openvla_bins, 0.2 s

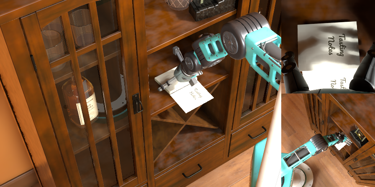R 134 -50 1685, -22 26 94, 84 -44 32, 106, tips 0 -77 114, 19 86 109, 0 85 110, -19 87 107. Camera 1224, -5 -68 -73

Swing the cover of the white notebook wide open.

130 127 120 133 126 130 255 128 128 128 128 128 128 128 128 128 128 128 128
